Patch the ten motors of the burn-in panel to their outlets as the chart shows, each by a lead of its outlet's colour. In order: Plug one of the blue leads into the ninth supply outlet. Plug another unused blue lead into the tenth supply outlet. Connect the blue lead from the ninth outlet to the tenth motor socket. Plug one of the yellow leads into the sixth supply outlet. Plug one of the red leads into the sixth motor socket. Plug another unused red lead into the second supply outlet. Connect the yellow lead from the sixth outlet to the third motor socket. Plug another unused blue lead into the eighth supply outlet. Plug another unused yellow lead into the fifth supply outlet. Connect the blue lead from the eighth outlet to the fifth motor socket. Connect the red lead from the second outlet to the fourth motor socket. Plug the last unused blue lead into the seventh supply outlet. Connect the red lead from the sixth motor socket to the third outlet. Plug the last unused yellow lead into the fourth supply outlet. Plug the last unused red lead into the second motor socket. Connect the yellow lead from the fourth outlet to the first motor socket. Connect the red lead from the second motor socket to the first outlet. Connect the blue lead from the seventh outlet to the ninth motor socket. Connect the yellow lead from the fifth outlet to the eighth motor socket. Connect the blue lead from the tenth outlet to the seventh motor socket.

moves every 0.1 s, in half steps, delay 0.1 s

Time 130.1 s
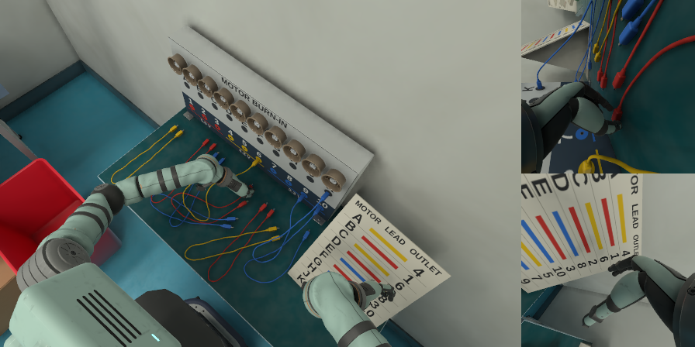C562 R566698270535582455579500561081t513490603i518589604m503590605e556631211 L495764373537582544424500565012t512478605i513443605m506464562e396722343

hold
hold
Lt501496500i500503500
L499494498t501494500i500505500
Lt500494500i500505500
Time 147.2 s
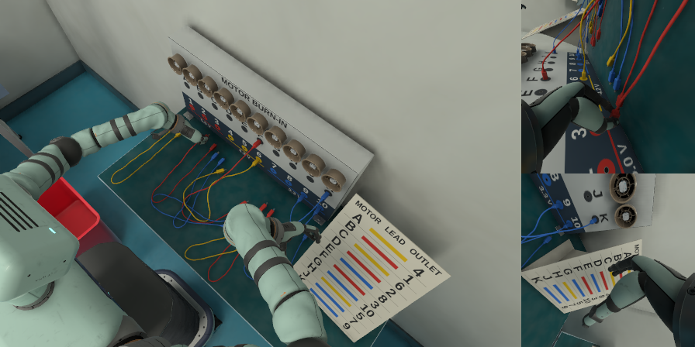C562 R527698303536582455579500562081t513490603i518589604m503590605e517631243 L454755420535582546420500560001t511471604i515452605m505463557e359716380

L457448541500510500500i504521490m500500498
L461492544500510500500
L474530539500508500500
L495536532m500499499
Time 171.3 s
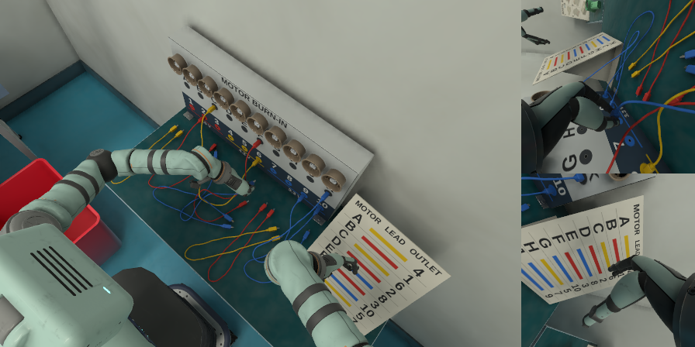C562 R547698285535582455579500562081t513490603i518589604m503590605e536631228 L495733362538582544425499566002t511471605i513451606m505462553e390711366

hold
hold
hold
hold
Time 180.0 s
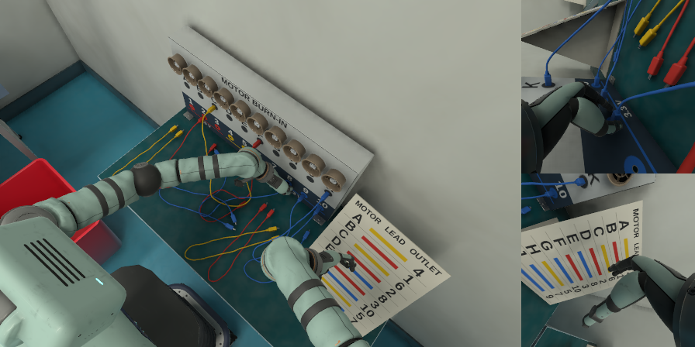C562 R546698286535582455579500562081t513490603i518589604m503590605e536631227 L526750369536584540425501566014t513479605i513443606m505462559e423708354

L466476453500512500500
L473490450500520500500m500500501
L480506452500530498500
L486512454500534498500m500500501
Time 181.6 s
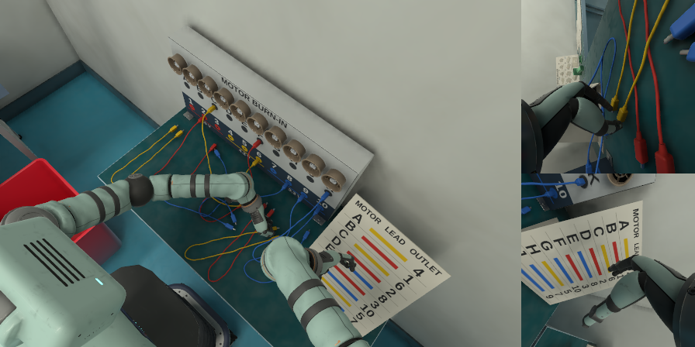C562 R546698286535582455579500562081t513490603i518589604m503590605e536631227 L515762337556582510481500598013t513478605i513443606m506463562e416719350

hold
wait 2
L496496501
hold
L498496500
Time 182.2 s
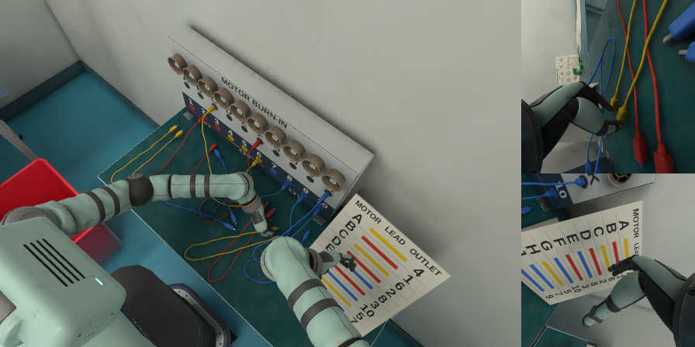C562 R546698286535582455579500562081t513490603i518589604m503590605e536631227 L515762338556582511481500598013t513478605i513443606m506463562e416719350

L498496500
hold
L498498500
L498506500
L499512498500498500500
L497516497
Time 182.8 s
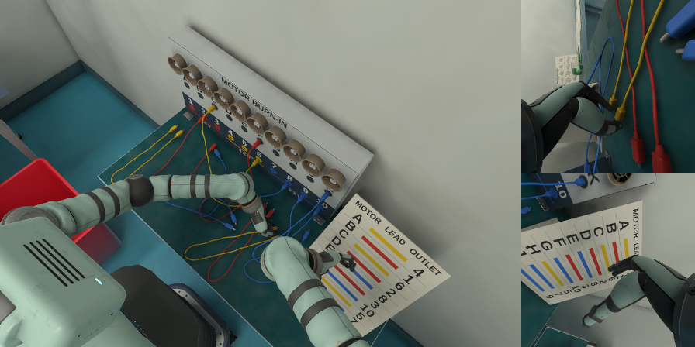C562 R546698286535582455579500562081t513490603i518589604m503590605e536631227 L515763338556582511481500598013t513478605i513443606m506463562e416719349

L496514499500498500500
L498506500
hold
hold
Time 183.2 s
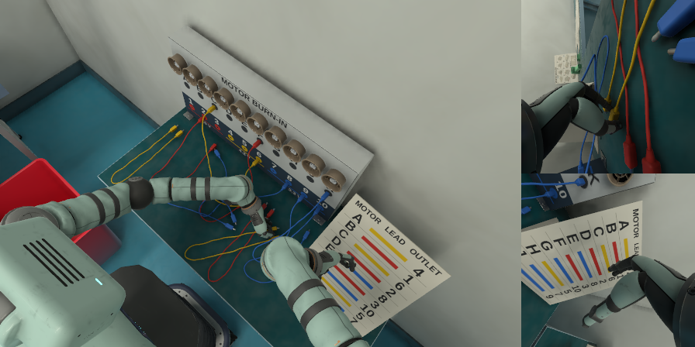C562 R546698286535582455579500562081t513490603i518589604m503590605e536631227 L515766338556582511480500598012t513478605i513444605m506463562e416721348

hold
L498498500
Lt500497500i500503500
L498496500t500494500i500506500
L498494500
Lt501494500i501506500
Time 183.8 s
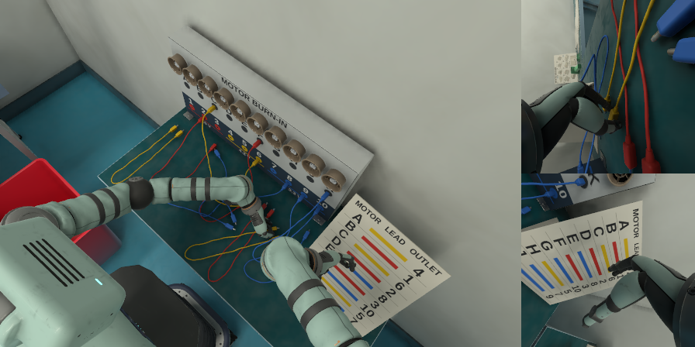C562 R546698286535582455579500562081t513490603i518589604m503590605e536631227 L515766338556582511480500598009t512476605i513446606m506463562e416721348

Lt500495500i501506500
Lt500498499i500503499
Lt500493497i501508497
Lt501486495i502513494m500500497
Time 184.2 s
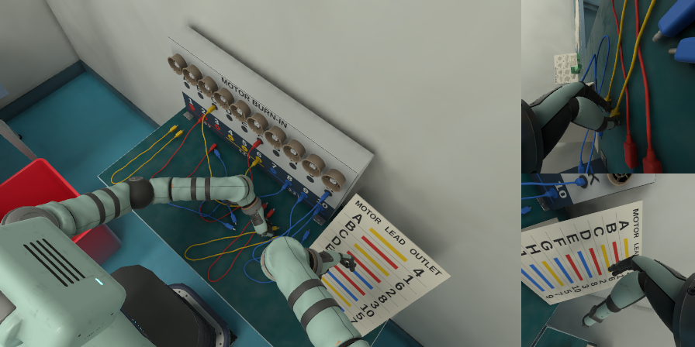C562 R546698286535582455579500562081t513490603i518589604m503590605e536631227 L515765338556582511480500598003t513473605i513450606m506463562e416720348

Lt502483494i503516494
L498492500t502481493i503518492
L498472500t503478491i504520491m500500497
L496446499i501521490
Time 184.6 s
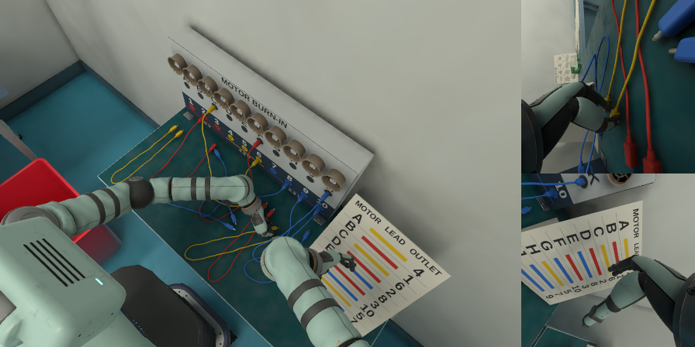C562 R546698286535582455579500562081t513490603i518589604m503590605e536631227 L515765338556582511480500598001t512471604i516452606m506463559e416720348

L496422501500498500500i499522489m500500497
L489408504500496500500t507479491
L466422521500490500500i503522490m500500498
L441448540500480500500
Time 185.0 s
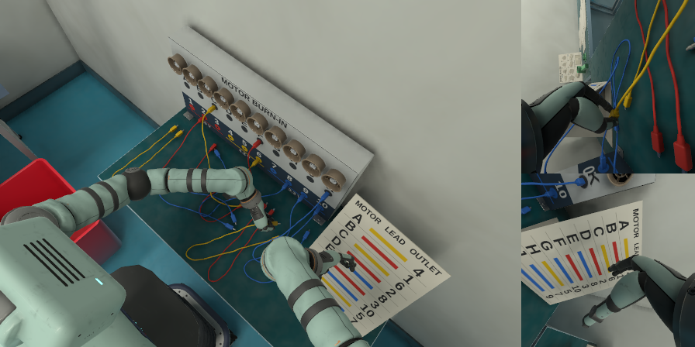C562 R546698286535582455579500562081t513490603i518589604m503590605e536631227 L514750338556582513478500598001t510471604i514452605m506463556e414715354

L426472552498474500500m500500498
L420490559498472500500
L426498569500472500500
L437500576500472500500
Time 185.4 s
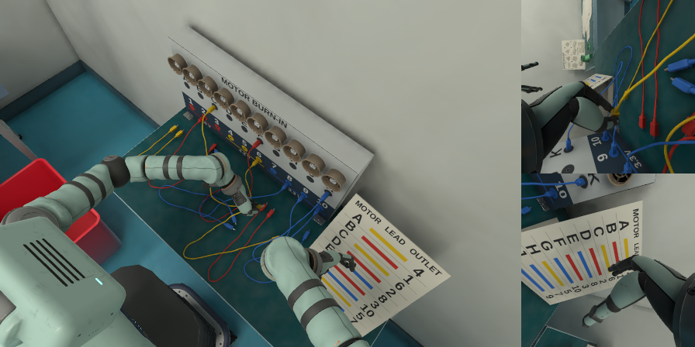C562 R546698286535582455579500562081t513490603i518589604m503590605e536631227 L499743349553582523461500592001t512470604i514451606m506463554e397714363

L448500582500474500500
L458498589500474500500
L468498593500474500500
L477498595500476500500
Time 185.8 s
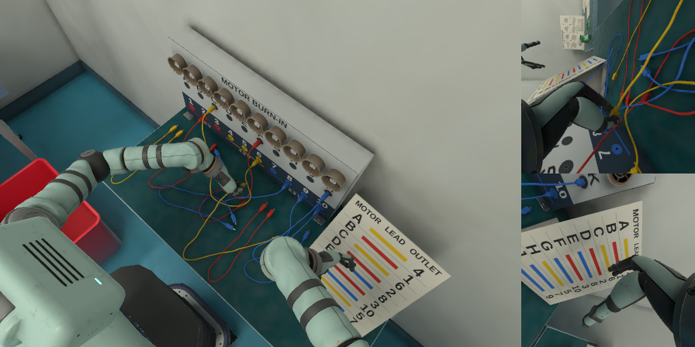C562 R546698286535582455579500562081t513490603i518589604m503590605e536631227 L488743368547582533443500582001t513470604i514451606m506463554e384713366

L481498596500476500500
L484500593502478500500
L490518578502482500500
L497536555502488500500t505479491i503523489m500499499
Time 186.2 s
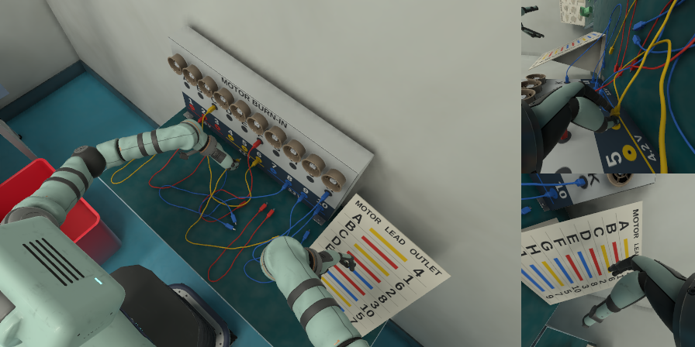C562 R546698287535582455579500562081t513490603i518589604m503590605e536631227 L484743390541582540429501571001t513470604i514451606m506463554e382710367

L508538537502494500500
L517528525
L514512511
hold
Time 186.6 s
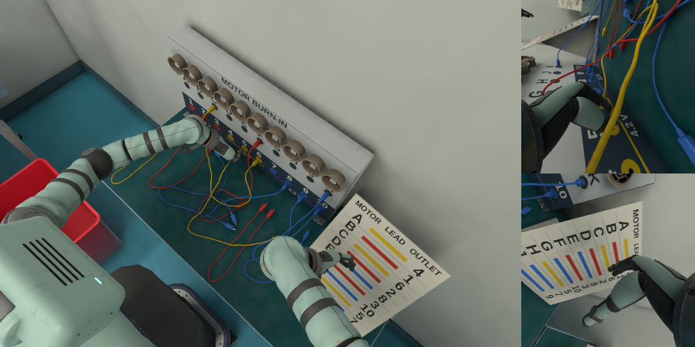C562 R545698287535582455579500562081t513490603i518589604m503590605e536631227 L485751400538582542425500567001t515470604i514451606m506462553e387712366

hold
L499498498
hold
hold
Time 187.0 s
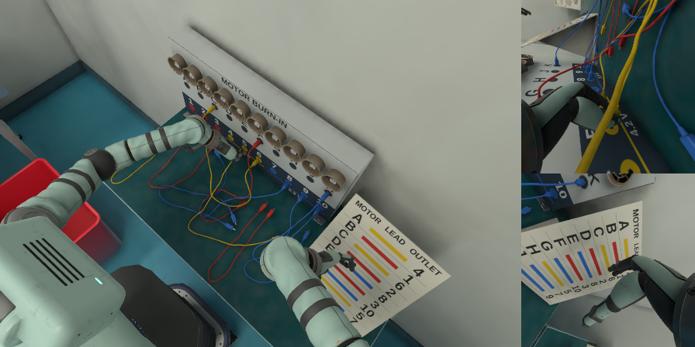C562 R545698286535582455579500562081t513490603i518589604m503590605e536631227 L486752401538582543425500567001t515470604i514451606m506462553e388712366

L500496500500502500500
L500496502500506498500
L500496502502510499500
L500496502502510499500
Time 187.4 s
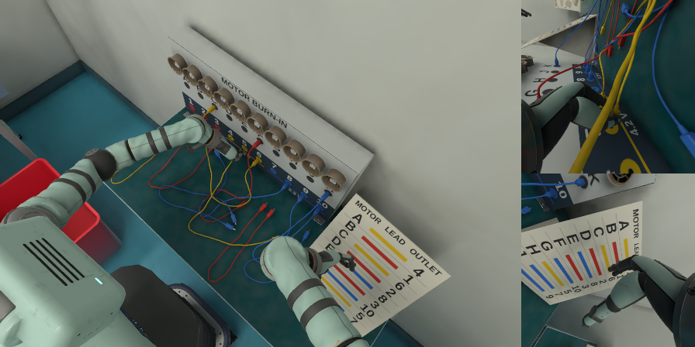C562 R546698287535582455579500562081t513490603i518589604m503590605e536631227 L486752401539582542427500568001t515470604i514451606m506462553e389712366

L501496502500508498500
L501496502500508498500
hold
L500496500502502500500
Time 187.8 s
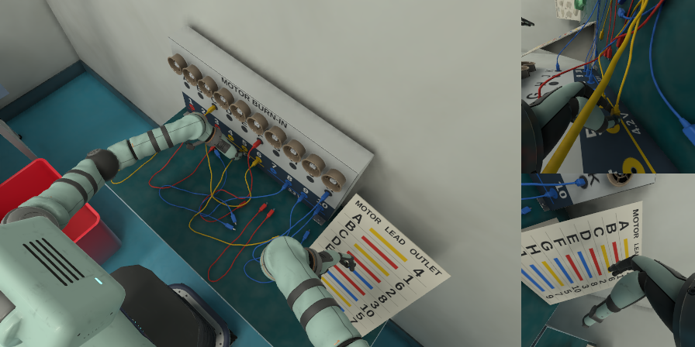C562 R546698287535582455579500562081t513490603i518589604m503590605e536631227 L487752402543581540432500573001t515470604i514451606m506462553e391712366

L501496502t501479492
L503496503
L503496503
L503496503
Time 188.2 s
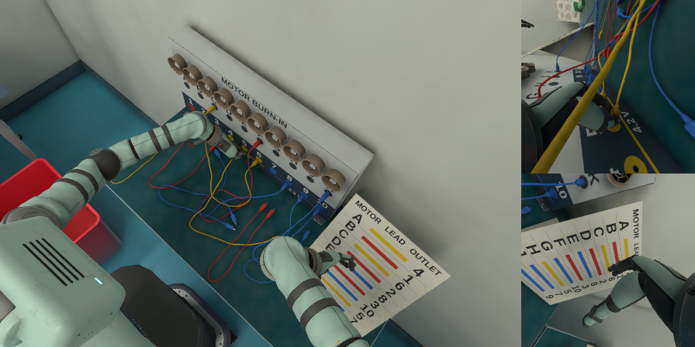C562 R545698286535582455579500562081t513490603i518589604m503590605e536631227 L487752402544581540432500574001t515470604i514451606m506462553e392711366

hold
L501498502
hold
hold
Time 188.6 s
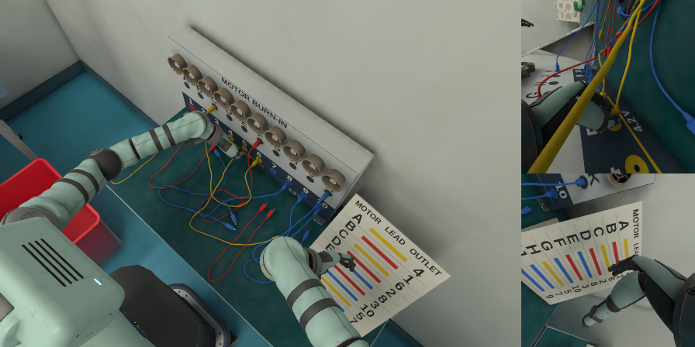C562 R545698286535582455579500562081t513490603i518589604m503590605e536631227 L488752403544581540433500574001t516470604i514451606m506462553e393711366

L501498504t501476489i504526486
L503498507t501474487i505528484
L503496507
L502496509
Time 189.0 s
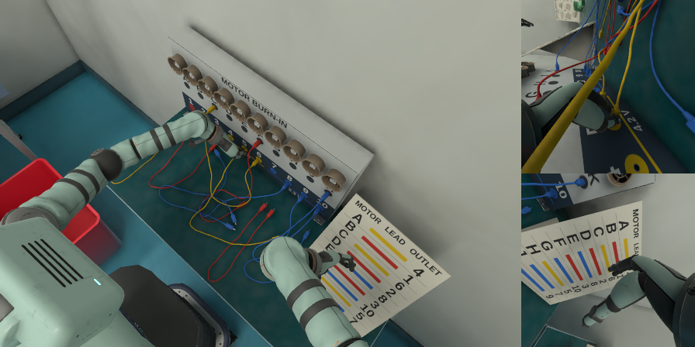C562 R545698286535582455579500562081t513490603i518589604m503590605e536631227 L488752403544581540433500574001t516470604i514451605m506462553e394711365

L502498509
Lt500475488
hold
hold
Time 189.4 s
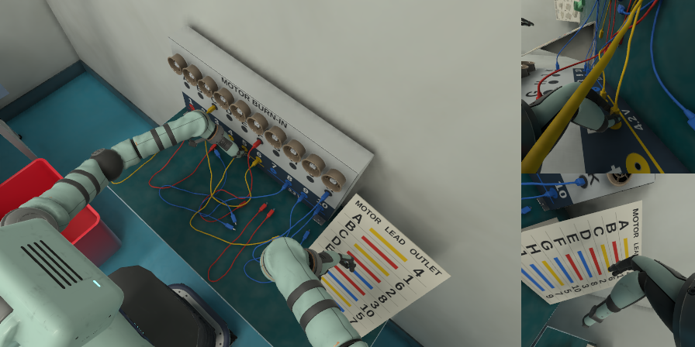C562 R545698286535582455579500562081t513490603i518589604m503590605e536631227 L488752404544581540433500574000t516469604i513451605m506462553e395711366

L502500509
L502502509
L504500511
L505500514500498500500t499476488i506529484
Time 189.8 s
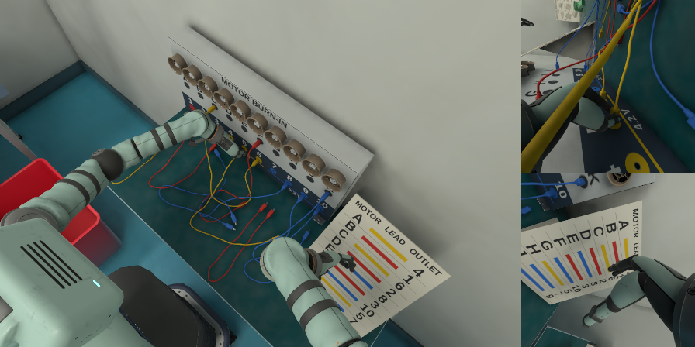C562 R545698286535582455579500562081t513490603i518589604m503590605e536631227 L488752404544581540433500574000t516469604i513451605m506462553e395711365

L507500514
L505500514
Lt500474487
L504500511
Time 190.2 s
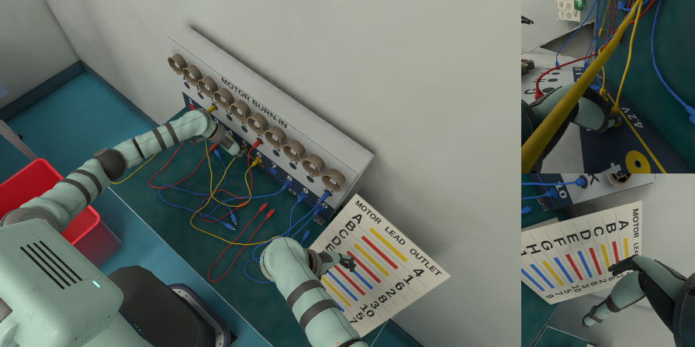C562 R545698286536582455579500562081t513490603i518589604m503590605e536631227 L489752405543581540433500574000t517469604i514451606m506462553e397710365

L498498501
L493496494
L493496494
hold
